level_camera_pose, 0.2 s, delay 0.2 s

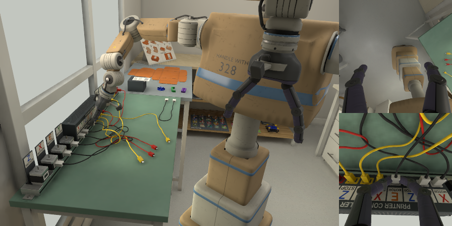R -320 525 1009, -44 90 3, -7 0 -100, 12, tips 0 -14 145, 0 15 146. L 199 220 453, 0 100 0, -77 0 64, 126, tips 0 75 146, 0 -74 147. Base. Camera 583, 2 42 91, 100 -5 0
R420631502456590503493500400012t500500500i500500500 L550555363500600500423500564126t500500500i500500500 B500500500

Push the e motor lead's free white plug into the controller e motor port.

R416631503455589503493499400000t500536476i500450460 L549555363500600500423500564126
